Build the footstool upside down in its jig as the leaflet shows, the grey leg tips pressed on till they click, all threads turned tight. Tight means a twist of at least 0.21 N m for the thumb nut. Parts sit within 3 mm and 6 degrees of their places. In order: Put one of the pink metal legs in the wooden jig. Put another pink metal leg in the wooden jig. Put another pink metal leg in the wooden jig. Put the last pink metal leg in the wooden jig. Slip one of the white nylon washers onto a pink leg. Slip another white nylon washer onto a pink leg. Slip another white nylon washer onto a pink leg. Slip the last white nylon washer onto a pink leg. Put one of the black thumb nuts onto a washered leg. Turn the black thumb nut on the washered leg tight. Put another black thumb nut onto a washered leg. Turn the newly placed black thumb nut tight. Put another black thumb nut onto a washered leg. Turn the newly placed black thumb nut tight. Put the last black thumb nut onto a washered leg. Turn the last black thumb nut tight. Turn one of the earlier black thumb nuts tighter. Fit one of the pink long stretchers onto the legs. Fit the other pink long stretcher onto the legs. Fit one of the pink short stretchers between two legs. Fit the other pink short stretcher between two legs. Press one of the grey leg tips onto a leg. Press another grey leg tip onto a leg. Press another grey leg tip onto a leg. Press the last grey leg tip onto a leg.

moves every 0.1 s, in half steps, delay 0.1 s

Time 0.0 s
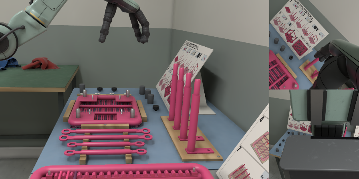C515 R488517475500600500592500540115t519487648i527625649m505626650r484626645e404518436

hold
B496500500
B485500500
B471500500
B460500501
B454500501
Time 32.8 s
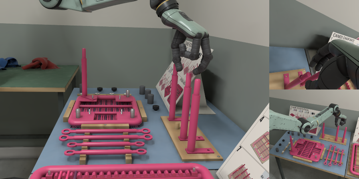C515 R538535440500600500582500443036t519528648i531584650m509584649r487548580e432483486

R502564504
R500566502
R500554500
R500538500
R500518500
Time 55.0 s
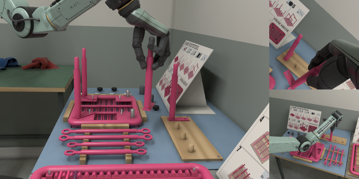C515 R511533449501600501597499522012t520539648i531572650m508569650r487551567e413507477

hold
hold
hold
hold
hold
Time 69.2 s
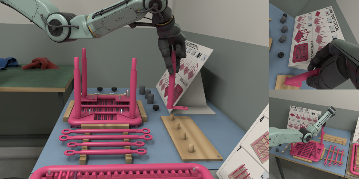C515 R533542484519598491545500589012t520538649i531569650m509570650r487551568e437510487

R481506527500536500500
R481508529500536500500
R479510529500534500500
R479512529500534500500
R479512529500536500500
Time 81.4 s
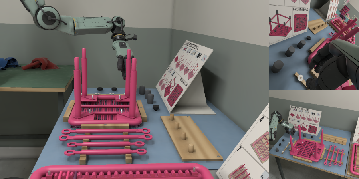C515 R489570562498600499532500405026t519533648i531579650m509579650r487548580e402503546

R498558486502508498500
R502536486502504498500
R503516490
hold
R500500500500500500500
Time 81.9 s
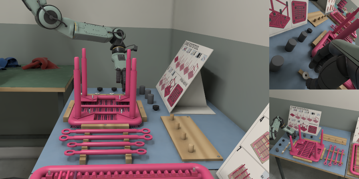C515 R488581559500600500526500403026t519533648i531579650m509579650r487548580e404502546

hold
hold
R506514501
R510526503
R508530503
R504528501
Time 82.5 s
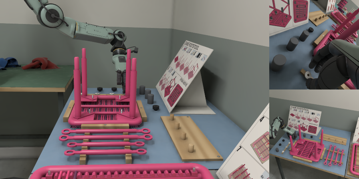C515 R490584559500600500526500403026t519533648i531579650m509579650r487548580e406500547

R500518500
hold
hold
Rt500501500i500499500m500498500
Rt500504500i500496500m500495500
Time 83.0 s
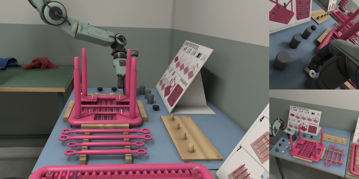C515 R490588560500600500526500403026t519533648i531579650m508579650r487548580e409498549

Rm500495500
Rt500504500i500495500m500495500
Rt500503500i500495500m500495500
Rt500503500i500495500m500495500
Rt500503500i500501500m500494500
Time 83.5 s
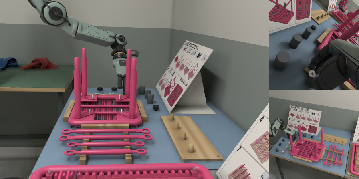C515 R490588560500600500526500403016t520538648i531574650m508572650r487548580e409499549

Rt500501500i500498500m500499500
Rt500505499i499497499m499498499r500500498
Rt500506498i499495499m499498498r500500496
Rt500507498i499495498m500496498
Rr500500496
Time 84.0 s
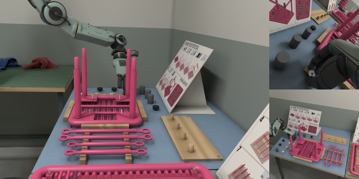C515 R490588559500600500526500403013t520539649i531573650m508570650r487548578e409499549

Ri499495499r500500497
Rr500500497
Rr500501497
R500500500
R500490500r500501497
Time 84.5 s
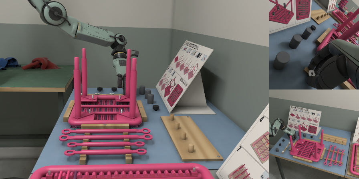C515 R490588559500600500526500403012t520539648i531573651m509570650r487548573e409499549

R498478498500498500500
R493464495500492500500
R487456490500486502500i500496499r500502499
R484450486502482502500
R482446482502480502500
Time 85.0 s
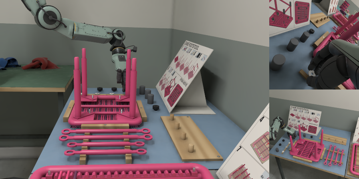C515 R489581558500600500531501405012t520539648i531572650m509569650r487550570e402504545

R479444478500480502500
R479440476500478502500
R477434475502474502500
R474428471502470502500
R470426467500468502500
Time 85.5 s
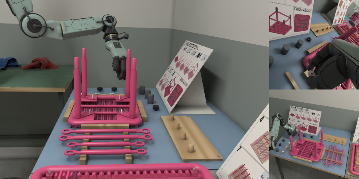C515 R483564553498600502550503414012t520539648i531572650m509569650r487551569e389512536

R470426465500466502500
R470430465500464502500
R470434467500464502500
R470444465498464502500
R472456465498464500500
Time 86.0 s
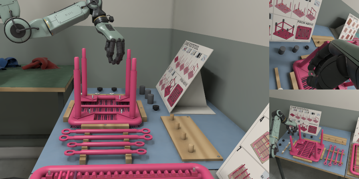C515 R475545544496600502576504435012t520539648i531572650m509569650r487551569e377517528

R474472471500466498500
R479484476500472498500
R488494485500484500500
R497500494500494500500
R502500500
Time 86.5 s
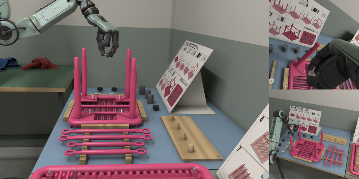C515 R468538537497600501590503458012t520539648i531572650m509569650r487551569e368518522

hold
hold
R498490500e500490500
R500474500e500474500
R500462500e500462500
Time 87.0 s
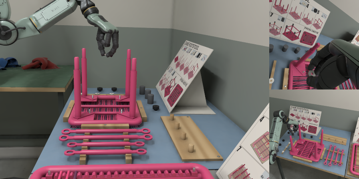C515 R468537537497600501591503458012t520539648i531572650m509569650r487551569e368518522

R500460500e500458500
R500466500e500464500
R500480500e500478500
hold
hold
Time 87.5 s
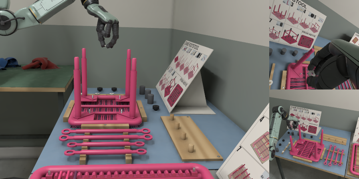C515 R469528537497600501591503458012t520539648i531572650m509569650r487551569e368509522

hold
hold
R492504487500488498500
R485510474502476498500
R480516466502470498500
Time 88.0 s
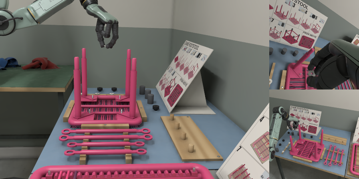C515 R468529535497600500593503464012t520539648i531572650m509569650r487551569e366509521

R479518464502468498500
R478520466502468498500
R480522470501468496500
R480528472500466496500t499506499m500498500
R481534474500466498500
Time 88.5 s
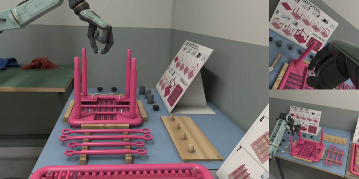C515 R462534526499600501600501494012t520539648i531572650m509569650r487551569e354510518

R481540476500468500500
R483550476500468500500
R485564480498468500500
R486580482498470500500
R488590487498474498500t501506498m499496498
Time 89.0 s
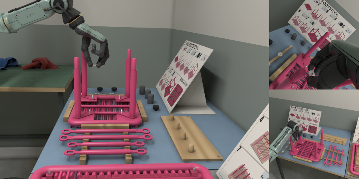C515 R458549520499600500597501526012t519539649i531572650m509570651r487551569e347509519

R491592491500480498500
R493586495500486498500
R498576496500492500500
R500556500500496500500
R500536500
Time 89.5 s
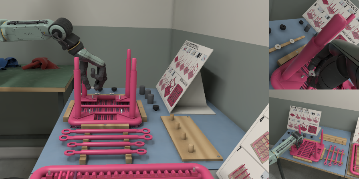C515 R456572518499600500592501540012t519539648i531572650m508569650r487551569e347509520

R500516500
hold
hold
hold
R499508504
R495516511
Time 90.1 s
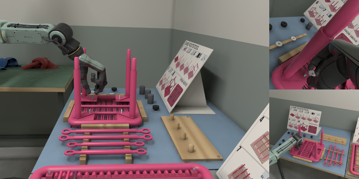C515 R456575518500600500592500540012t519539648i531572650m508569650r487551569e347509520

R495516511
R497514508500498500500
R500512504
R500512500
R500512500
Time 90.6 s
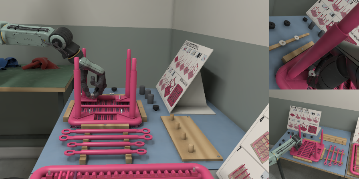C515 R455579520500600500591500541012t519539648i531572650m508569650r487551569e346509520

R500510500t500505499m500498499
R500506500t500502500i500499500m500499500
Rt499500500i500501500m500501501
Rt500500499m500502501
Rt500500499i500502500
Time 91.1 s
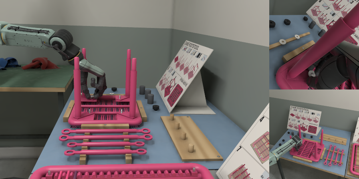C515 R455580520500600500591500541013t519538649i531572651m508569649r487551569e347509520

Rt500499500m500503501
Rt500497500i500503500m500506501
Rt500494500i500506500m500512501r500499503
Rt500496500m500514501r500498506
Rt500498500m501513501r500498508
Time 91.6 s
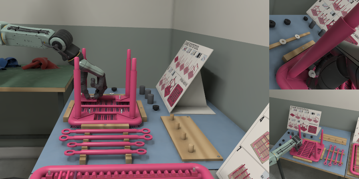C515 R455581520500600500591500541020t519535648i531576650m508571649r487551570e347509520

Rt500501500m501508501
Ri499500499m500499500r500499504
Rm500496500r500499503
Rm500495500
hold
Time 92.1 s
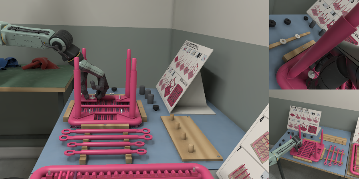C515 R455581520500600500591500541027t519533648i531579650m508582650r487548579e347509520

R500498500
R500486500
R502472500500502500500
R508462499502508500500
R514456498504514501500
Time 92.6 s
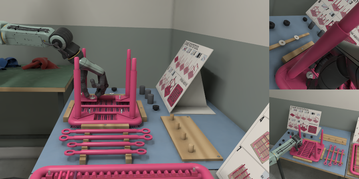C515 R456578520500600500592500540026t519533648i530579650m508579650r487548580e346509520

R517436494504518503500
R521414487504520501500
R520402485504518501500
R519398488502518502500
R517394490500520502500
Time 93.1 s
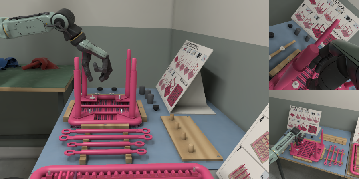C515 R460558518499600504597500525026t519533648i530579650m508579650r487548580e348509519

R515396494500522500500
R514402500500526500500
R511412509500532502500
R508434519500536502500
R505458528500536500500
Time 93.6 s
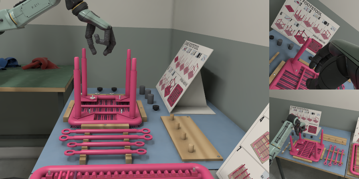C515 R464531517500600505600500500026t519533648i530579650m508579650r487548580e356510518

R502478532500536500500
R500490534500536502500
R498502536500536502500
R497512539500536500500
R495520541500536500500
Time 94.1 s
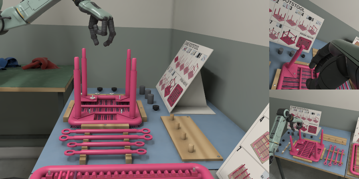C515 R464525526502600505594500466026t519533648i530579650m508579650r487548580e359509519

R493524541500536500500
R493530541500536500500
R493536541500536500500
R493542541500536502500
R491546541500536502500
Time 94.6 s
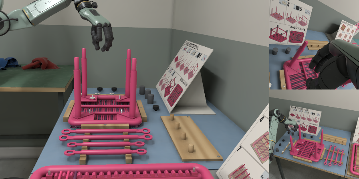C515 R463532537504600503576499435026t519533648i530579650m508579650r487548580e361509521

R491548539500536502500
R491554537498536502500
R491558537498536502500
R488562536500536504500
R488564534500538504500
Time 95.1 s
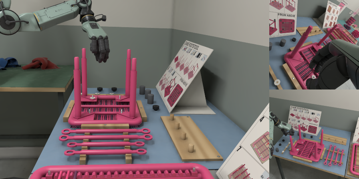C515 R460547548503600501549499413026t519533648i530579650m508579650r487548580e368508527

R490568531500538504500
R487574528500536504500
R487578524500536504500
R486580516500536502500
R487576510502532502500
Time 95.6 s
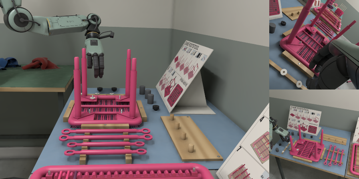C515 R456567556500600499515499401026t519533648i530579650m508579650r487548580e378506535

R490560501502524502500
R494540497500516500500
R496520497
R498504498502502500500
hold
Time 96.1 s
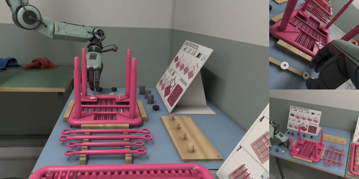C515 R454581556500600499495499400026t519533648i530579650m508579650r487548580e383503539

hold
R508516497
R514530496
R510532499
R502528502
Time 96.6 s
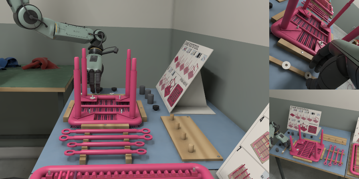C515 R455585556499600500495500400026t519533648i530579650m508579650r487548580e385503540

R498518500
hold
hold
Rt500501500m500499500
Rt501505499i500498500m500497499r500500497
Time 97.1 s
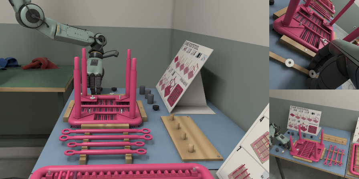C515 R455588556500600500495500400026t519534648i530579649m508579650r487548580e387502540

Rr500500496
hold
Rt500502500i500498500m500498500r500500496
Rt500502500
Rr500500497
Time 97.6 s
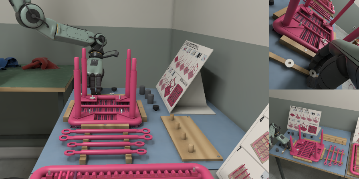C515 R455588556500600500495500400019t520538647i531577650m508576649r487548575e387502540

R500500500t500502500i500498500m500498500r500501497
R502492500r500501497
R504482498500498500500t500502500i500498500
R511476491500492500500r500501498
R520474479500488500500t500501500r500501500
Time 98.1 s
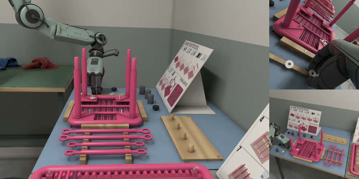C515 R456586556500600500495500400016t520539648i531575650m508574649r487549571e386502540

R532468462500484500500r500501501
R544462448502480500500m500498500r500500502
R551462437502476500500
R552466431502474500500i500499500r500499502
R554472429500472498500t500502500r500500501
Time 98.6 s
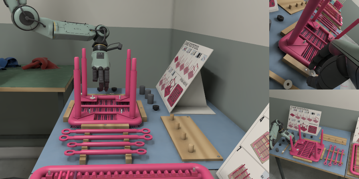C515 R466577545499600502512502401016t520539648i531575650m508574650r487550572e383504534

R553480427498470498500t500503500i500498500m500497499
R550490431498472498500t500504499r500501499
R547500442498476496500t500505499i500498500m499496499r500501498
R533510458496484497500t500506499r500501497
R519516473498492498500t500505499i500498499
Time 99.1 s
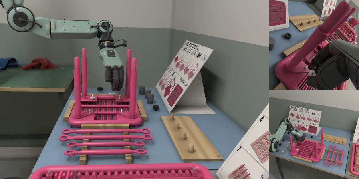C515 R480573526499600501538502407014t520540648i531573650m508573650r487550572e383505527

R508510487t500505499i499496499m500497499
hold
hold
hold
R505510505
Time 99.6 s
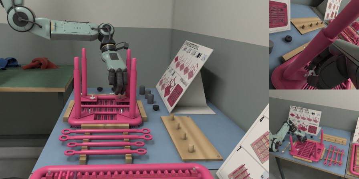C515 R482575522499600500541501409012t520541648i531573650m508571649r487551570e384505526

R509520509
R509522507
R504518501
R502514500
R500514500t500504499i500498500m500498500
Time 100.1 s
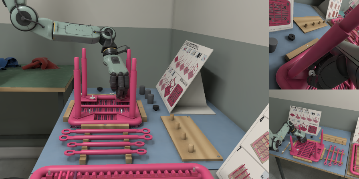C515 R484579524499600500541500409012t520541648i531573650m508571649r487551570e387504527

R500508500t500501500i500499500m500499500
Rt500499500i500501500m500501500
hold
Ri500502500m500502501
Rt500499500m500503501
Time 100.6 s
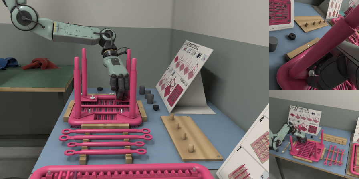C515 R484581524500600500541500409014t520539649i531574650m508571649r487551570e387504527

Rt500497500i500503500m500505501
Rt500494500i500504500m500509501r500499503
Rt500496500m501510502r500498506
Rm501509502r500499507
Rm501508503r500499506
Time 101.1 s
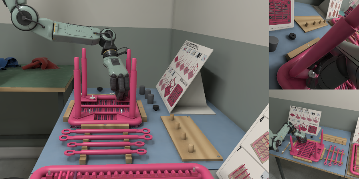C515 R484581524500600500541500409023t519534649i531578650m508576648r487550572e387504527

Rr500499504
Rr500499503
hold
Rm500506503
R498502498
R498486498
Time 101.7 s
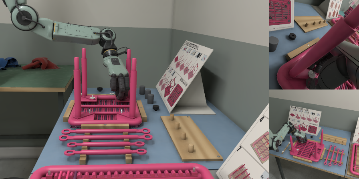C515 R484581524500600500541500409025t519534649i531578650m508579649r487548579e387504527

R498468502500502500500
R494456515500508500500m500497499
R484458532500514500500m500495498
R473476558500522500500m500495498
R468496581500528500500
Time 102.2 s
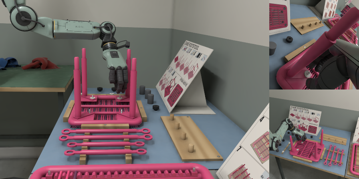C515 R482572527500600500535500406027t519534649i531578650m508581651r487548580e386504528

R469510593500532500500
R472516596500534502500
R473524592500534502500
R474532580500530502500
R480534553500522502500
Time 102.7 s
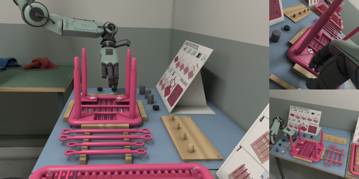C515 R474575551501600499506499400026t519534649i531578650m508579650r487548580e394499540

R489532526500514502500
R495520507
R498506500502502502500
hold
hold
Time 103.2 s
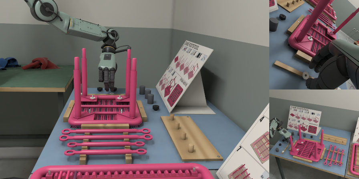C515 R471581558500600499494499400026t519534649i531578650m508579650r487548580e400495547

R508514501
R514528500502500500500
R512532499
R504530500
R500516500
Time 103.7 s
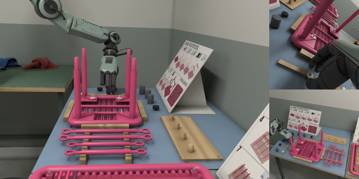C515 R473586558500600500494500400026t519534649i531578650m508579650r487548580e404491548

R500504500
hold
Rt500501500i500498500m500498500
Rt500504500i500494500m500495500
Rt500505500
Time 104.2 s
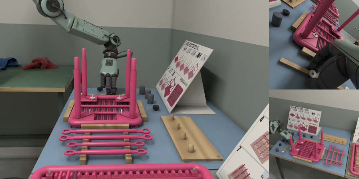C515 R473588558500600500494500400025t519534649i531578650m508579650r487548580e406490549

Ri500494500m500495500
Rt500505500i500494500m500495500
Rt500505500i500494500m500499500
Rt500506500i500493500
Rt500504499i499498499m500497499
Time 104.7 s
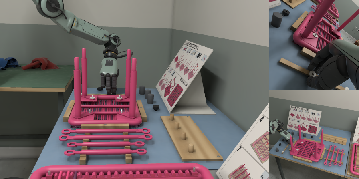C515 R473588558500600500494500400014t519538649i531570651m508573651r487548580e406490549

Rt501506498i499497498m500495498r500500497
Rr500500496
hold
Rr500500496
hold
